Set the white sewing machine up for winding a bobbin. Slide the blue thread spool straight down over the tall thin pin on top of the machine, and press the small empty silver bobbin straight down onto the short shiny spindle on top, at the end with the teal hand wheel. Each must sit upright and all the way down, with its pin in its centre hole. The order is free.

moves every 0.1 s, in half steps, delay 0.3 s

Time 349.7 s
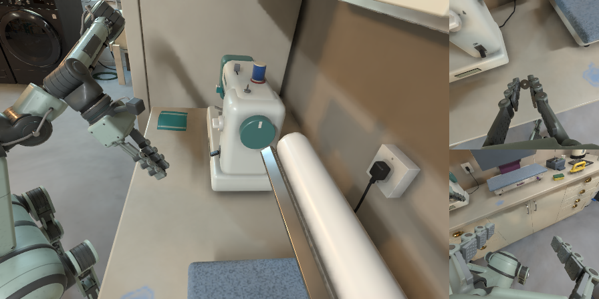C537 R335564269581556482459532415116e254597239 L471596356561579498497500400019e419543441

L525406521502502499500
L531410525502504499500
L537412528
L546422537499502498500
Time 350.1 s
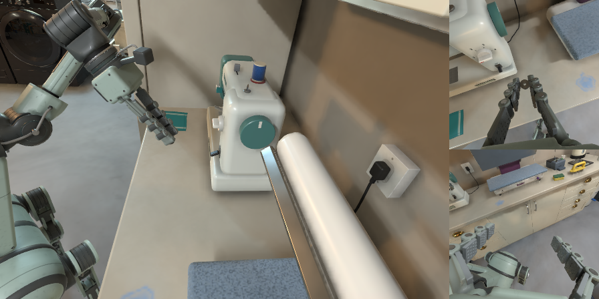C537 R335564269581556482459532415116e254597239 L477571361561579496494500400019e415542443

L555434546501502497500
L566450553501502497500
L572466560501504497500e519516501
L573482561e523522506
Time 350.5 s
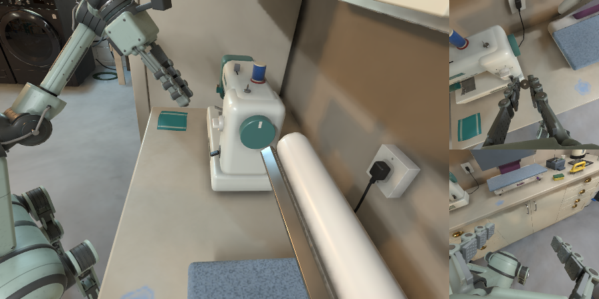C537 R335564269581556482459532415116e254597239 L486553368561579494492499400019e415540441

L570492556499502498500
L553498542
L535502529
L517502516
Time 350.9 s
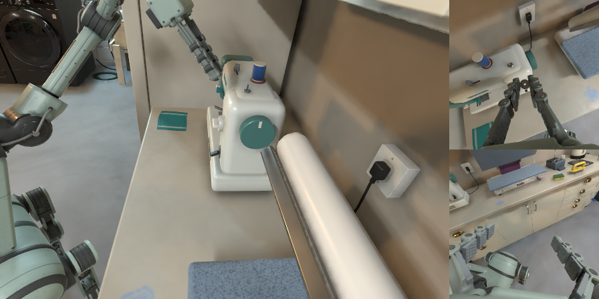C537 R335564269581556482459532415116e253597239 L500546380561579493489500401019e418543441

L505502504502500499500
hold
hold
L519502497
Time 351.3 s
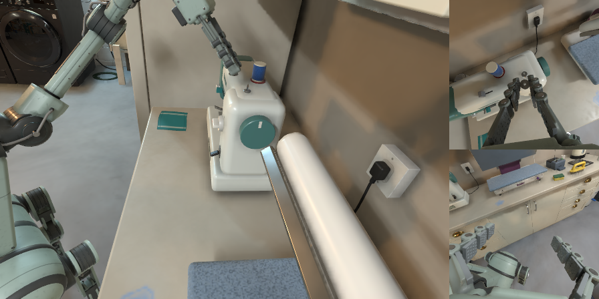C537 R335564269581556482459532415116e253597239 L508546387561579493489499401019e420545442

L536506495
L537508492
L530506493
L521506496
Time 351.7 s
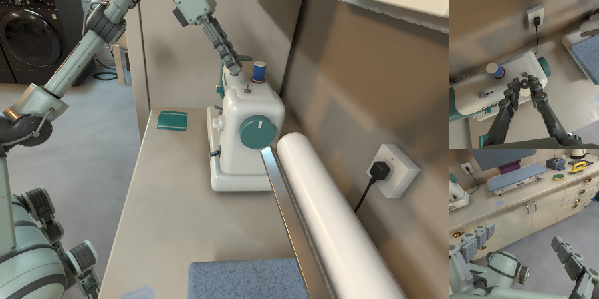C537 R335564269581556482459532415116e253597239 L510546387561579493488500401019e421544441

L511510499
L504512500
L502512499
L500514500
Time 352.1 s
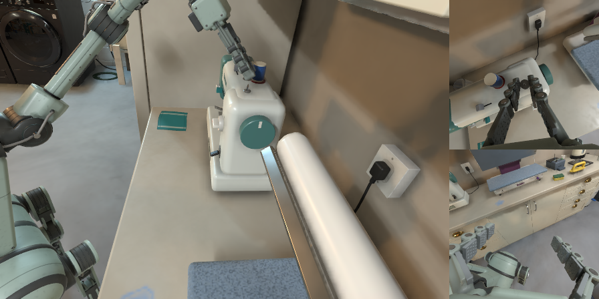C537 R335564269581556482459532415116e253597239 L516548386561579493488500401019e424543437

L500516500
L501518502
L500520500
L500516500
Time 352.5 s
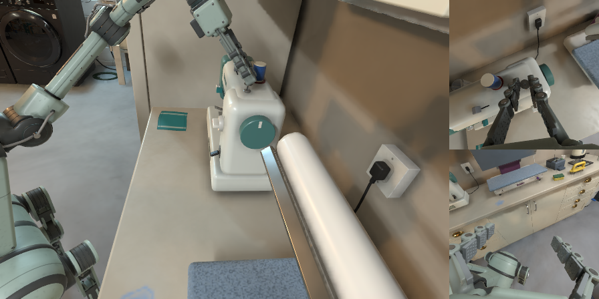C537 R335564269581556482459532415116e253597239 L517551385561579493488500401019e424545438

L500510500
L500508500
hold
hold
